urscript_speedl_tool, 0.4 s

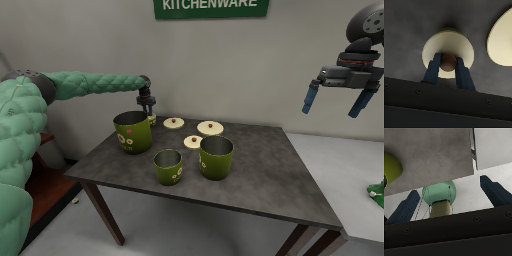R 403 179 391, 0 100 -1, 97 0 -23, 110. L -296 430 892, 0 100 0, 97 0 -23, 26. Base. Camera 518, 0 52 85, 100 0 0

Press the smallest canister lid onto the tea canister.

speedl(in_tool([-0.008, 0.002, -0.004, 0.00, 0.00, 0.00]), a=5) # right
rq_move(0) # right
speedl(in_tool([-0.094, 0.172, -0.109, 0.00, 0.01, 0.00]), a=5) # left
rq_move(254) # left
set_base([0.000, 0.000, 0.000])
